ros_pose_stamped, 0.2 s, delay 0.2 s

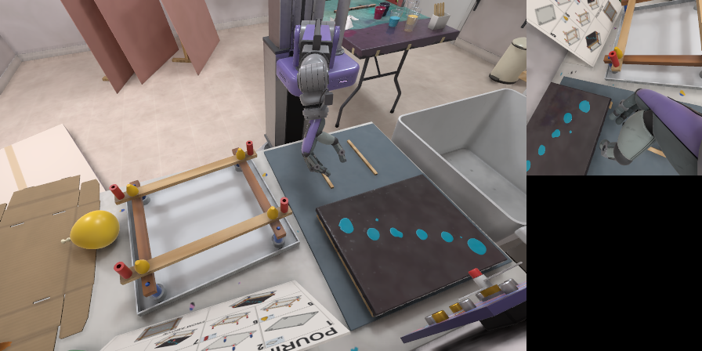R 673 -257 142, 63 51 -59, 9 -79 -60, 38, tips 15 19 122, 21 72 123, 4 72 123, -12 72 120, -28 74 107. Base. Camera 1040 -566 639, -62 19 -76, 33 94 -3
pose: {position: {x: 0.6728, y: -0.2569, z: 0.1417}, orientation: {x: -0.888, y: 0.065, z: -0.329, w: 0.314}}
gripper: {position: 0.0379}
thumb: {thumb_x: 0.0151, thumb_y: 0.0191, thumb_z: 0.1220}
index: {index_x: 0.0208, index_y: 0.0719, index_z: 0.1229}
middle: {middle_x: 0.0039, middle_y: 0.0723, middle_z: 0.1227}
ring: {ring_x: -0.0121, ring_y: 0.0723, ring_z: 0.1195}
little: {little_x: -0.0277, little_y: 0.0743, little_z: 0.1075}
base: {forward: 0.0000, left: 0.0000, turn_left: 0.000}

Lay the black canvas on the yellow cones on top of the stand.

pose: {position: {x: 0.6795, y: -0.2415, z: 0.1313}, orientation: {x: -0.836, y: 0.210, z: -0.365, w: 0.352}}
gripper: {position: 0.0337}
thumb: {thumb_x: 0.0153, thumb_y: 0.0232, thumb_z: 0.1221}
index: {index_x: 0.0208, index_y: 0.0727, index_z: 0.1229}
middle: {middle_x: 0.0039, middle_y: 0.0724, middle_z: 0.1229}
ring: {ring_x: -0.0122, ring_y: 0.0722, ring_z: 0.1195}
little: {little_x: -0.0270, little_y: 0.0739, little_z: 0.1072}
base: {forward: 0.0000, left: 0.0001, turn_left: 0.000}
